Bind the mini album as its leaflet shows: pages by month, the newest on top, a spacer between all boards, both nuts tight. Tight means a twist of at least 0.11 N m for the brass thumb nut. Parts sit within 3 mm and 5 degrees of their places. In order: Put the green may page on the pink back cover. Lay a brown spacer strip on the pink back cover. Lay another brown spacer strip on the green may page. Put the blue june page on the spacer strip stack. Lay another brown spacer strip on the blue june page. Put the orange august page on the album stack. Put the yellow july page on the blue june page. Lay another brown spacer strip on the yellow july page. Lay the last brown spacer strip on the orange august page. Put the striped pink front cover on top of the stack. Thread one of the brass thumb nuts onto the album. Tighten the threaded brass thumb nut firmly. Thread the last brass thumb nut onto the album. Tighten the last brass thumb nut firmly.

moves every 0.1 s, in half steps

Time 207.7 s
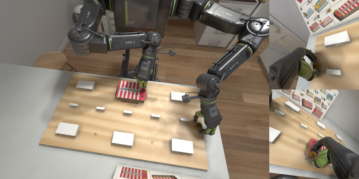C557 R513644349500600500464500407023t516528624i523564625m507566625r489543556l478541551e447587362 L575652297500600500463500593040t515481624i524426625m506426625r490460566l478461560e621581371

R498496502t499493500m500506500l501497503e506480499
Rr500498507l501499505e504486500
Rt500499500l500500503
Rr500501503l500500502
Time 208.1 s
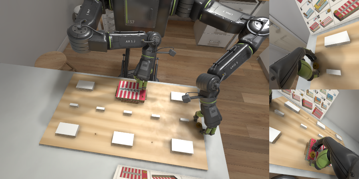C557 R513644349500600500464500407036t515521624i523572625m507572625r490541562l478539556e448584361 L575652297500600500463500593040t515481624i524426625m506426625r490460566l478461560e621580371

Rr500500502l500500502
Rr500500502
Rl501500502
Rr500500501l501500502
Rr500499501
R498498502500498500500
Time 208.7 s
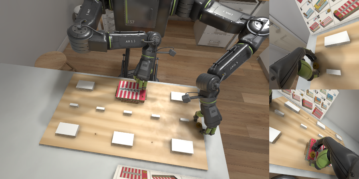C557 R513644349500600500465500406036t515521624i523572625m507572625r490540566l479539559e448584361 L574652297500600500463500593040t515481624i524426625m506426625r490460566l478461560e621580371

R498500502500462500500
R498502500500416500500
R496500502500394498500e401474518
R496498504500388498500
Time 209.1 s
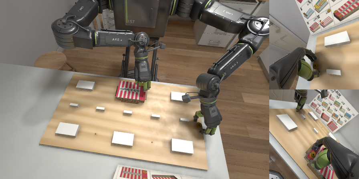C557 R513644349499600500526501403036t515521624i523572625m507572625r490540566l479539559e435581364 L574651297500600500463500593040t515481624i524426625m506426625r490460566l478461560e621580371

R496496504500392498500e415474531
R498498504500402498500 Le500506500
R498496504502414498500
R498494502500426498500e483454512
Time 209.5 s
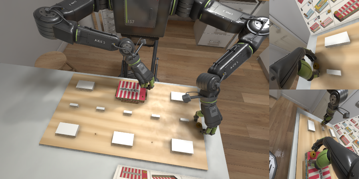C557 R513645350499600501583501444036t515521624i523572625m507572625r490540566l479539559e421574369 L575651297500600499463500593040t515481624i524426625m506426625r490460566l478461560e621580371

R496500502500434498500
R498496500500440498500
R498496498500444498500e498520498
R498496500500444498500e492564497
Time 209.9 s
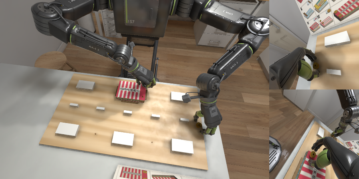C557 R513644349499600500599501485036t515521624i523572625m507572625r490540566l479539559e420571370 L575652297500600500463500593040t515481624i524426625m506426625r490460566l478461560e621580371

R498498502500434498500e498602496
R498498502500424500500
R496498502500416500500
R498498502500406500500
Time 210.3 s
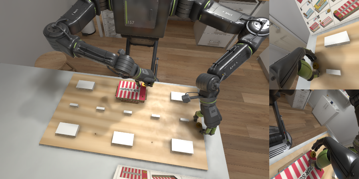C557 R512644349499600500590501544036t515521624i523572625m507572625r490540566l479539559e423587368 L574652297500600500463500593040t515481624i524426625m506426625r490460566l478461560e621581371

R498498500500398500500
R498498500500392500500e594506476
R498498500500388500500
R498498500498392500500
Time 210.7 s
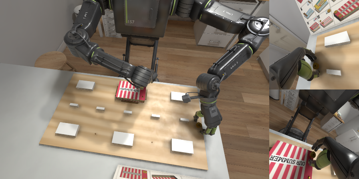C557 R512644349501600501529499596036t515521624i523572625m507572625r490540566l479539559e443590362 L575652297500600500463500593040t515481624i524426625m506426625r490460566l478461560e621580371

R498500500498430500500e566488493
R498498500498474502500
R496498500
hold
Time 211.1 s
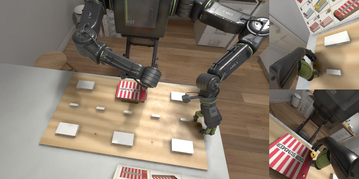C557 R512644349500600500509500600036t515521624i523572625m507572625r490540566l479539559e451589362 L574652297500600500463500593040t515481624i524426625m506426625r490460566l478461560e621581371

Rt500505500i501497500m500496500
Rt500512500i501490500m500488500
R498500502498506500500t500512500i500490500
R498500504498544500500t500502499i500498500m500499499
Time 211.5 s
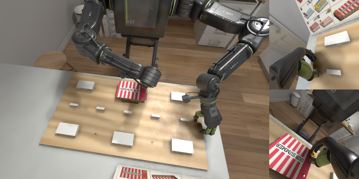C557 R513644349500600499515501599019t515529625i524563625m507564626r490540566l479539559e451589362 L575652297500600500463500593040t515481624i524426625m506426625r490460566l478461560e621581371

R498500504498586500500t501511496i499498499m499496497r500500499l500500499
R496500504500606500500t503525490i498492497m499490495r500500497l500500497e405506516
R498498504500610500500t504533486i498486495m499485494l501500497
R500496504500606498500t504529487r500500497e412486525
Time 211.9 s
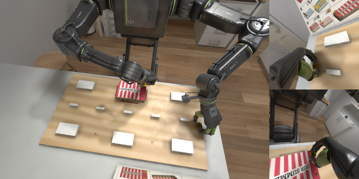C557 R512645349498600499581502559015t515533623i523562624m506564624r490540563l479539557e432590365 L574652297500600500463500593040t515481624i524426625m506426625r490460566l478461560e621581371

R500496504500600498500t504529487i498487495m499483493r500500497l501501498
R500496504500588498500t503529487l501501498
R500496502500580498500r500500497l500500498e465456514
R500498502500574500500r500501497l500500498
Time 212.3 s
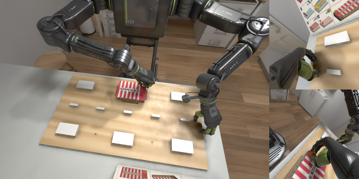C557 R512645349499600500600501497015t516533623i522562624m505564624r490540560l479540554e419583369 L574652297500600500463500593040t515481624i524426625m506426625r490460566l478461560e621581371

R500498502500568500500
R500498504502566500500r500501498l500501498e492510503
R500498504502572500500e492552503 Le500496498
R500498500500580500500
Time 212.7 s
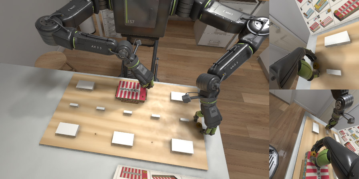C557 R513645350499600501585502447015t516533623i522562624m505564624r490541558l478541552e417583370 L575652297500600500463500593040t515481624i524426625m506426625r490460566l478461560e621580371

R500498500498588500500t501529487i499487496r500501498l500501499
R502498498498594500500
R502498498500602500500
R500498498500610500500r500502499
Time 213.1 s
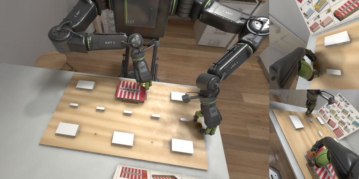C557 R513645349501600501527501404014t515533623i523561624m505564624r490542556l478542551e427590366 L575652297500600500463500593040t515481624i524426625m506426625r490460566l478461560e621580371

R498498498500614502500e606514473
R498498498500608504500e608488477
R496498500500570504500e571480487
R496498500500528502500
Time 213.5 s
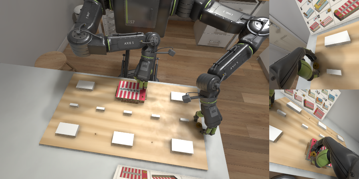C557 R514645349501600501466501406014t515533623i523561624m505564624r490543556l478542551e446590362 L575652297500600500463500593040t515481624i524426625m506426625r490460566l478461560e621580371

Rt501527489i499490496m501484493
Rt500521492i499493497m501487495l500500499
Rt500525490i499491497m500486494
Rt500519493i499494498m499490496
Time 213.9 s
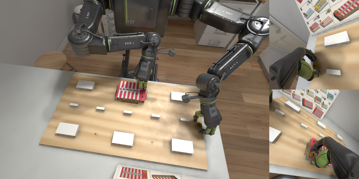C557 R513645349501600501465501406015t514532624i524561624m507564625r490543555l478542550e447590362 L574652297500600500463500593040t515481624i524426625m506426625r490460566l478461560e621580371

R498498502500494502500t500506499i500498500m500497499l500500501
R498498502500484500500t500499500i500501500m500501500
R498498502500468500500t500497500i500503500m500503500
R498498504500450500500t500495499i500506500m500505500r500500501
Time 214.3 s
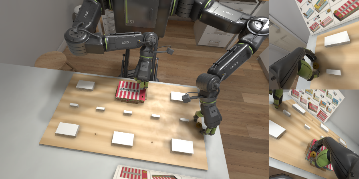C557 R513645349500600501482501402020t514529624i524563624m506566625r490543556l477542551e444588362 L574652297500600500463500593040t515481624i524426625m506426625r490460566l478461560e621580371

R496498504500424500500t500490500i500510501m500509500r500499502l500500503e431476511
R496498504500404498500t501492500i500507501m500505500r500498506l501498505
R496498504500400498500t501495501i500504501r500498507l501499503e410474525
R496498504500402498500i500501500r500499503l501498504
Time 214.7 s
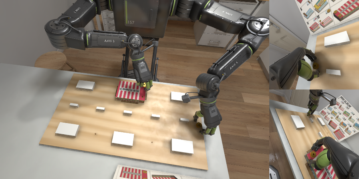C557 R513645349499600501550501413036t515521624i524571625m507572625r490541562l478540555e427583366 L574652297500600500463500593040t515481624i524426625m506426625r490460566l478461560e621581371

R498498504502408500500i500501500r500500502
R498498504502416498500t500501500r500500502l501499503
R498498502502426498500e481464510
R498496500500436498500r500500502l500500502e500458502
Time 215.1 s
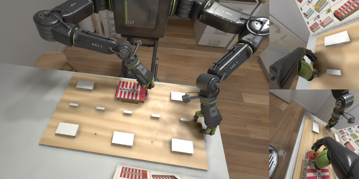C557 R513645350498600501591502458036t515521624i524572625m507572625r490541564l479539559e419577370 L575652297500600500463500593040t515481624i524426625m506426625r490460566l478461560e621581371

R498496500500440498500l500500501
R498498500500440498500r500499501
R498498502500438498500r500499501e500552498
R498498502500430498500
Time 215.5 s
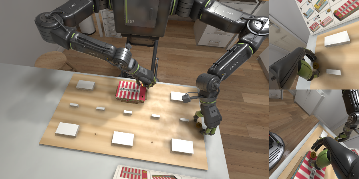C557 R513645350499600500600501504036t515521624i524572625m507572625r490540566l479539559e419579369 L574652297500600500463500593040t515481624i524426625m506426625r490460566l478461560e621580371

R496500502500424500500
R498498502500416500500
R498498502500410500500
R498498500500404500500e578512476
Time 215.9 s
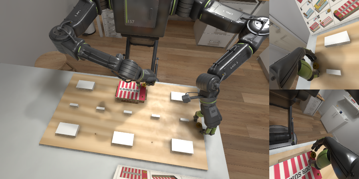C557 R512645350499600500577500564036t515521624i524572625m507572625r490540566l479539559e429589366 L575652297500600500463500593040t515481624i524426625m506426625r490460566l478461560e621580371

R496498500500398500500
R498498500498394500500
R498498500498398500500e599490486
R498498500498436502500
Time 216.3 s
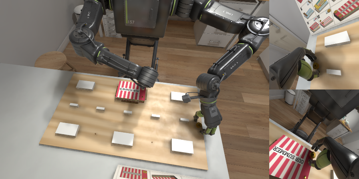C557 R513644349501600500513500599036t515521624i524572625m507572625r490540566l479539559e448589362 L575652297500600500463500593040t515481624i524426625m506426625r490460566l478461560e621580371

R498498500498476502500
hold
hold
R496496500t500505500i500495500m500496500
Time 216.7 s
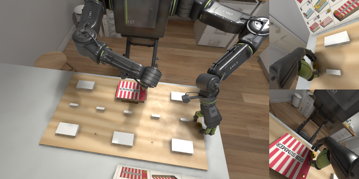C557 R512645349500600500508500600036t515521624i524572625m507572625r490540566l479539559e451588361 L574652297500600500463500593040t515481624i524426625m506426625r490460566l478461560e621580371

R496496500500508500500t500512500i500488500m500489500
R496498502500548500500t500512500m500489500
R498500504498592500500t500504499i500498499m500499499e420506508
R496498504500610500500t502513496i499496498m499496498r500500498l500500498
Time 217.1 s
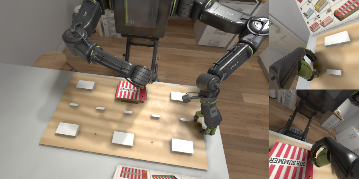C557 R512644349499600499552502586019t515530624i524563625m507566625r490540566l479539559e442589362 L575652297500600500463500593040t515481624i524426625m506426625r490460566l478461560e621580371

R496498504500610498500t503525490i498490496m499489495r500500497e404494522
R500498504500606498500t504530487i498486495m499484493l501500497
R502498502500598498500m499483493r500500497
R502496502500588498500t503529487i498486495m499482492r500500497l501501497e450460519
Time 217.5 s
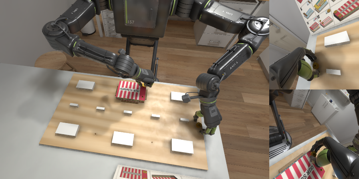C557 R512645349499600500597501525014t516534623i524561624m505565624r491540562l479539556e423586368 L574652297500600500463500593040t515481624i524426625m506426625r490460566l478461560e621580371

R500496502500578500500e469436513
R498498502500570500500i497486495m500483493r500500497l500500498
R498498500500560500500l500500498e497438506
R498498500500556500500r499501497l500500498e508438503
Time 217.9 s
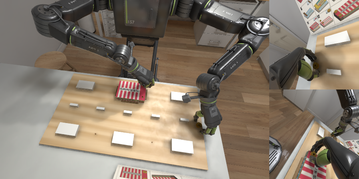C557 R513645350499600501597501475014t517534623i523561624m505564625r491540559l479540553e420572370 L575652297500600500463500593040t515481624i524426625m506426625r490460566l478461560e621581371

R498498500500554500500t501528488l500501498
R498498500500558500500
R498500500500562500500t499521492i499490496m500487495r500501499l500501499
R500498500498572500500t499520493i499490497m500488495r500501499l500501499
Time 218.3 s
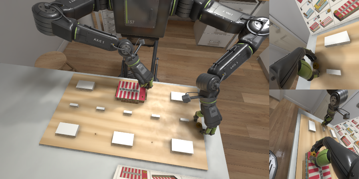C557 R513645350500600501576501435014t516533624i523560624m505564625r490541557l478541552e421570369 L574652297500600500463500593040t515481624i524426625m506426625r490460566l478461560e621580371

R500498498500586502500t499522491i498489496m500487494e542530480
R500498498500600500500t500525489i498488495m500485493r500501499l500501499
R498498498498608500500i498489496m500486494r500502499e587520471
R496498496498610502500t500527488i498488495m500485493
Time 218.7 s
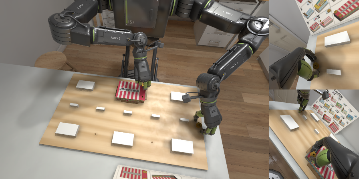C557 R513644349501600501510501401014t516533624i524560624m506564625r490543556l478542551e434576364 L575651297500600500463500593040t515481624i524426625m506426625r490460566l478461560e621581371

R496498496500612502500t501528488
R496500500500580502500e573522490
R494498501498532502500
Rt501525490i498490497m499486495
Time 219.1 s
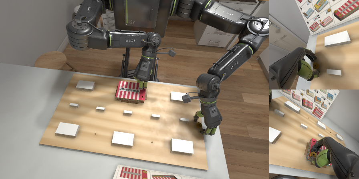C557 R513644349501600500464500407014t515532624i523559624m507564624r490543555l478542551e448581361 L575652297500600500463500593040t515481624i524426625m506426625r490460566l478461560e621580371

R494498503t501528488i498489496m499485494
R498498502500500500500
hold
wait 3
R498498502500500500500
